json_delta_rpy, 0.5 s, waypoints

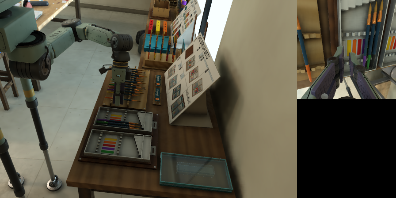R 543 49 872, 0 -33 -95, 0 -95 33, 9. Base. Camera 661 -756 1517, 1 79 -61, 99 6 10

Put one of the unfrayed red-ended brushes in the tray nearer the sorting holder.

{"arm": {"position": {"x": 0.0, "y": 156.0, "z": -6.3}, "rotation": {"roll": 18.1, "pitch": 0.2, "yaw": 0.1}}}
